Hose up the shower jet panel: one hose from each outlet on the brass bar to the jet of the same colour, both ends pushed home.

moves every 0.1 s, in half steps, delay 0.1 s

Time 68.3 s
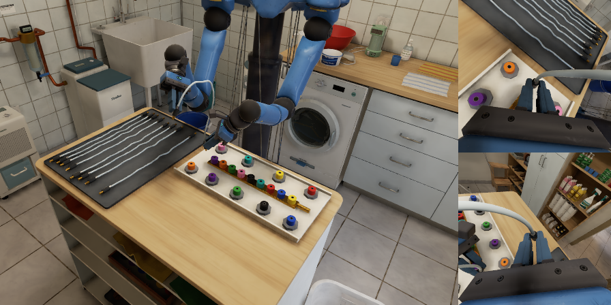C537 R466641484508548413419452466013e477679576 L491686502438576518513488598013e568672553

R596548473514488484500 L585506422498472501500
R601550474517488485500 L587502420496472501500
R603548475517490487500 L587498420496472499500
R603544475515490488500 L586494418496472499500
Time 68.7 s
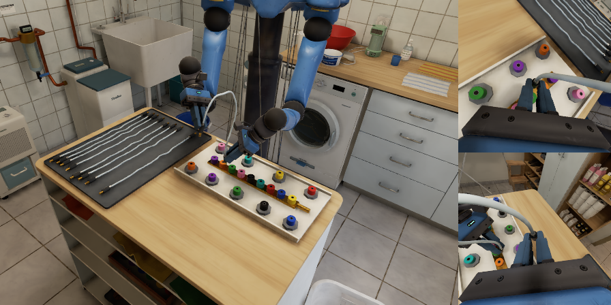C537 R490653477523558422418468452013e485680575 L512687482435576501490490599013e578673550

R603542475515490488500 L586490418494472500500
R601538476515492488500 L587486420494472500500
R599532474513492488500 L587482422494472502500
R597528475514492490500 L587478422494472502500
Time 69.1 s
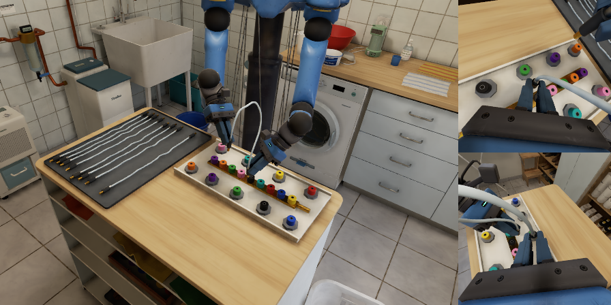C537 R513662471534564431419482444013e494679572 L532685464436575484469494595013e586672545

R595528475514494492500 L588476424494472502500
R590526479513496493500 L588472426494472502500
R582528483511496493500 L589470427494472502500
R579536486511496493500 L590476431492472502500
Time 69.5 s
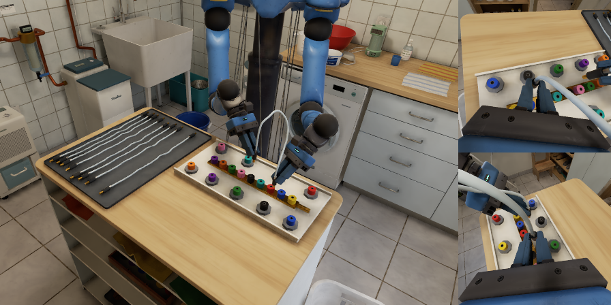C537 R534669466541568439421493439013e501675567 L552679446440574468449497586013e594668540

R574546489509496496500 L587490436492474502500
R558552491505496497500 L566514450494480502500
R538552494503498497500 L539534467496486501500
R518540497 L516536483
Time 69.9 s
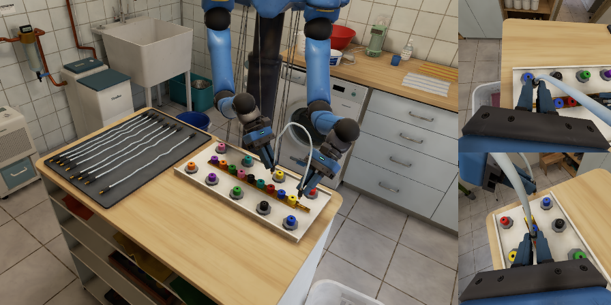C537 R549680463544571445422500437013e507673566 L568680434446571455435499576013e600664536

R506524498 L503526495
L498512501
R501502502
hold
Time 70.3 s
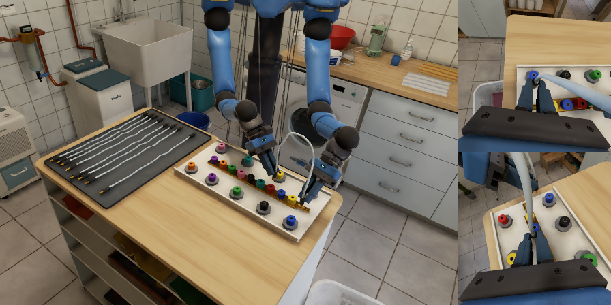C537 R550685463545571445422500437013e508674567 L569685432447571453434500575013e601665537

L501500502500498500500
hold
hold
R521506476501500502500 L476508477
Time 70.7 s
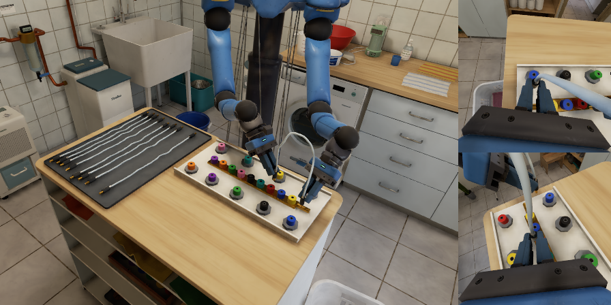C537 R551685463545571445422500437013e508674567 L570685432447570453433500575013e601666537

R539514453 L457516460502500499500
R533520460 L464520466
R515522480 L480522480
R505518495500500500500 L492516494
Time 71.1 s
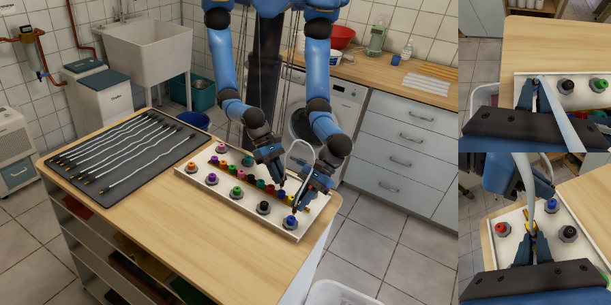C537 R557689455544572446422500437013e511669562 L563689426447571454434499575013e598660532

R502512501 L498510501
R501514502 L499514504
R500518500 L501518502
R500518500 L500520500
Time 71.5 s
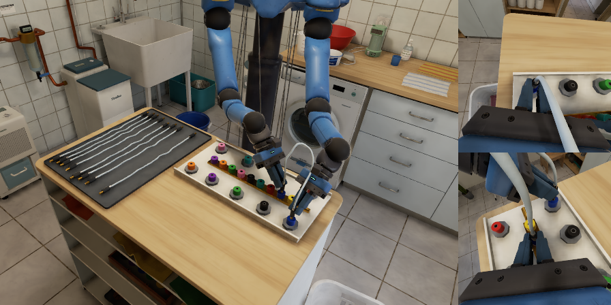C537 R557691455544571445422500437013e511669562 L562691425447571453433500575013e597660532

R500522500 L500522500
L500522500
R500520500 L500522500
hold
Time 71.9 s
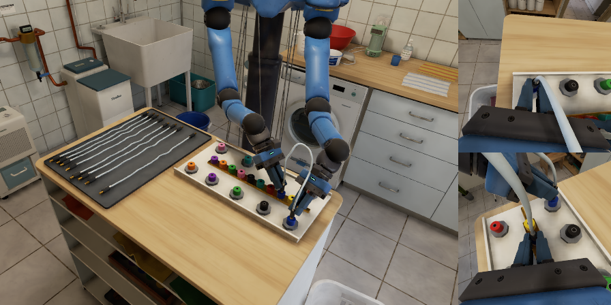C537 R557693455544570444422499437013e511669563 L562692426447569452433501575013e598660532

hold
hold
R500514500504498501510 L500516500503500497510
R500514500504498501508 L500516500503500497508
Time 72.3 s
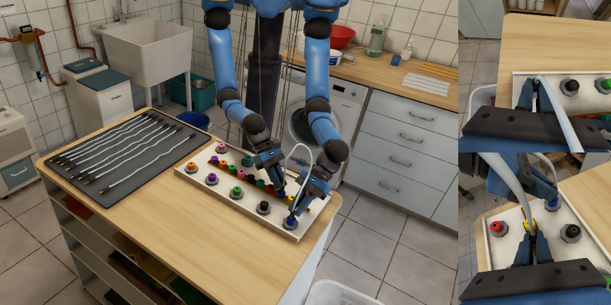C537 R557693455544570444422499437013e511670563 L562693425447570452433500575013e598660532

hold
hold
hold
hold
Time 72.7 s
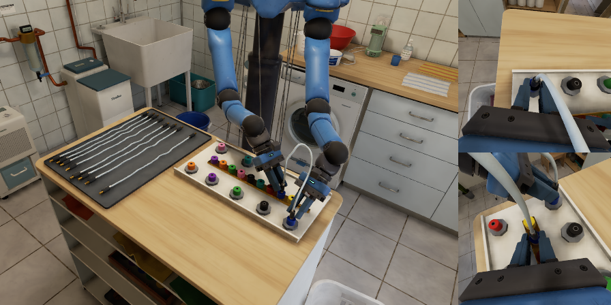C537 R557695455545571446423500437021e511670563 L562695425447571453433500575021e597661533

hold
hold
hold
hold
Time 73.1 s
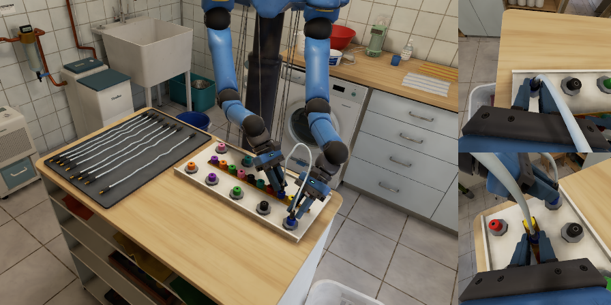C537 R557694455545571446423500436021e511669562 L562695426448571453433500575021e597660532

hold
R500500500
R502494499 L498492501
R508464490 L490462492
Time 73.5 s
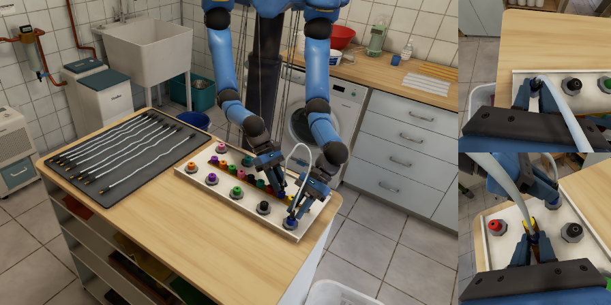C537 R557695455545571446423500436021e511669562 L562695425448571453433500575021e597660532

R514440482 L483436484
R511454487 L487452489
L495486497
hold
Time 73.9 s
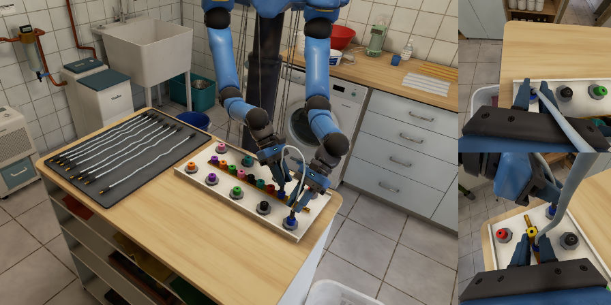C537 R559686452545571446423500436021e513665558 L560685423448571453433500575021e596656529

R500498500498500499488 L500500500498500501487
hold
R501498502 L501500502
hold
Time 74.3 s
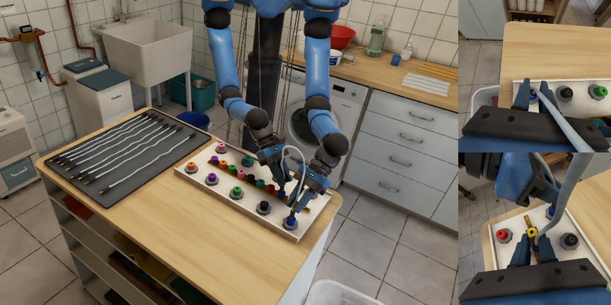C537 R559686452545571445423500436021e513665559 L559685423448571453433501575021e596656530

hold
R500500500500500500497
hold
hold
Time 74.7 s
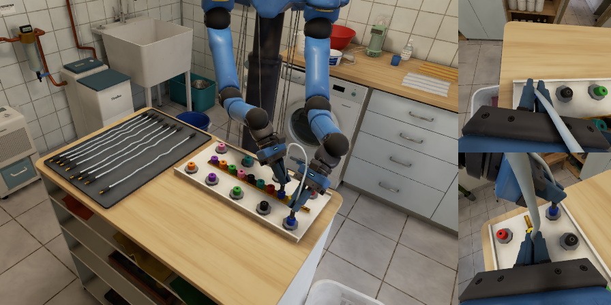C537 R559686452545571445423500436007e513665559 L559686423448571453433501575009e596656530

hold
R500500500500500500504
hold
R500500500500500500513
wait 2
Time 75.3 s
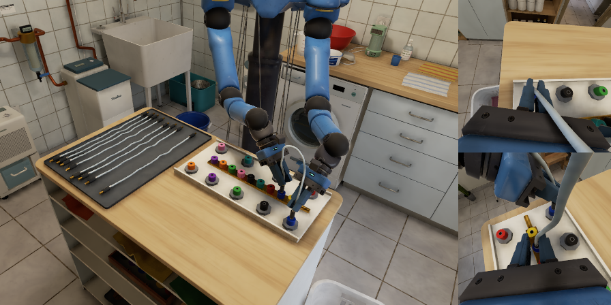C537 R559686452545571446423500437020e513665559 L559686423448571453433501575009e596656530

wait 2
R501500502
R501502502500500500488
hold
R500502500
hold
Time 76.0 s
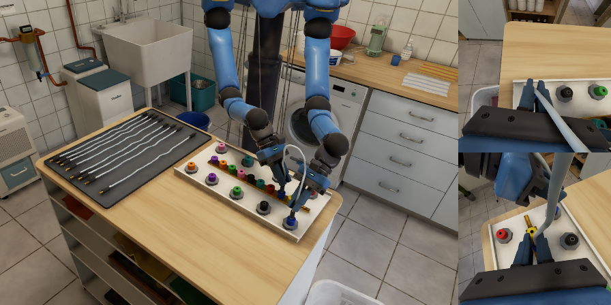C537 R559686452545571445423500437008e513665559 L559686423448571453433501575009e596656530

hold
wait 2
R498512501 L500514500
R499522502502500501500 L502528499502500501500
R498534501505500503500 L502536501506500500500
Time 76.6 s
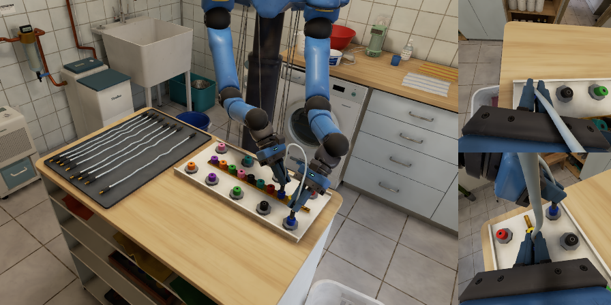C537 R559686452545571445423500437008e513666559 L559686423448571452433501575009e596657530

R501540498507500502500 L501542498508500498500
R503548495509500502500 L498548494510500497500
R502554493511500503500 L498556492510500497500
R501556496 L498558492510500498500
